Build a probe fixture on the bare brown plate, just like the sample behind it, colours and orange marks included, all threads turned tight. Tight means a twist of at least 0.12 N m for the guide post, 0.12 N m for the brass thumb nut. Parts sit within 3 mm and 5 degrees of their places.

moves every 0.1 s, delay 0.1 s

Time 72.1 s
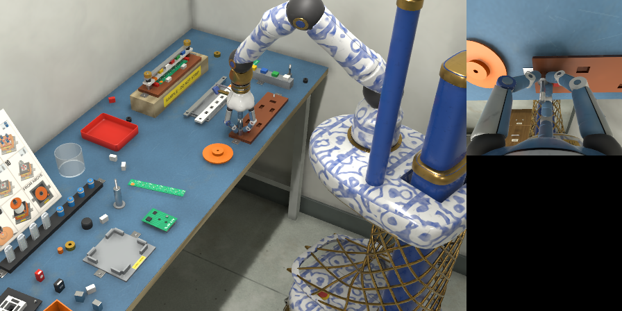C540 R504811652499600500587501549013t500485647i510506646m491513646e545689614

R501500499t500498499i501501499m497500500
Rt500498499i501501499m497500500
Rt500495500i506504500m494500500
Rt500496500i507505500m494499500
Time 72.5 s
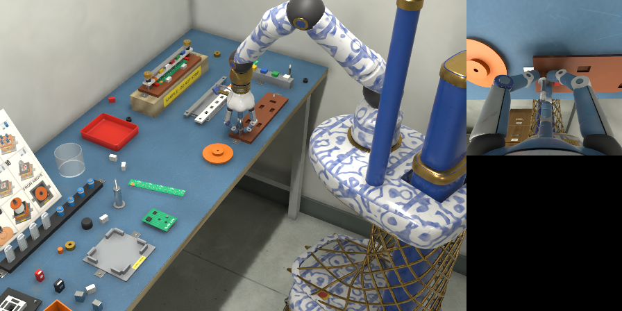C540 R504811652500600500587501550019t500481646i513507645m487513646e545688614

Ri506504501m495498500
Rt500499500i503502501
hold
R500499500m499499500
R500498500500497500500
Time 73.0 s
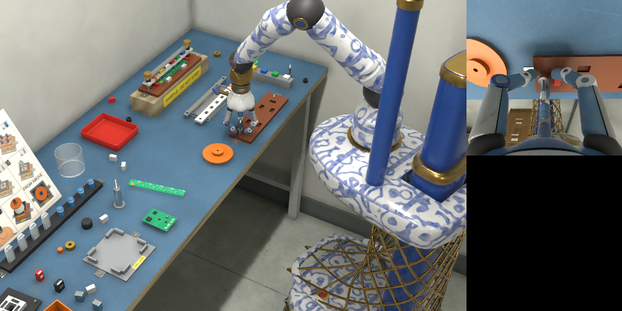C540 R505811652500600500587500550027t500478646i519511646m482511646e545688614

R500499500500491500500
R500500500500486500500
R500500500500484500500
R500499500500483500500
